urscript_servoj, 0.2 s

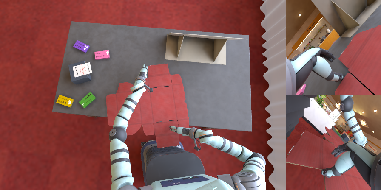R joints 9 43 -42 131 50 -52 8, 308 -61 795, 14 26 -96, 44 85 29, 54, tips 15 5 104, 18 72 105, 4 72 105. L joints 62 20 -50 49 30 -30 44, 713 75 804, 35 -11 -93, -88 29 -37, 51, tips 12 -8 105, 18 -72 105, 3 -72 105. Torso joints 237. Base. Camera 328 126 1886, 21 -1 -98, -14 -99 -2
servoj([0.1605, 0.7544, -0.7355, 2.2877, 0.8723, -0.9034, 0.1351]) # right
rq_move(84) # right
set_thumb([0.015, 0.005, 0.104]) # right
set_index([0.018, 0.072, 0.105]) # right
set_middle([0.004, 0.072, 0.105]) # right
servoj([1.0737, 0.3578, -0.8713, 0.8570, 0.5300, -0.5199, 0.7732]) # left
rq_move(94) # left
set_thumb([0.012, -0.008, 0.105]) # left
set_index([0.018, -0.072, 0.105]) # left
set_middle([0.003, -0.072, 0.105]) # left
set_torso([0.237])
set_base([0.000, 0.000, 0.0000])

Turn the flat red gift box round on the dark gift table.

servoj([0.1575, 0.7666, -0.7275, 2.3064, 0.8804, -0.9087, 0.1440]) # right
rq_move(90) # right
set_thumb([0.013, 0.007, 0.104]) # right
servoj([1.0789, 0.3584, -0.8714, 0.8486, 0.5343, -0.5126, 0.7696]) # left
rq_move(85) # left
set_thumb([0.016, -0.006, 0.105]) # left
set_middle([0.003, -0.071, 0.105]) # left
set_base([0.000, 0.000, 0.0001])
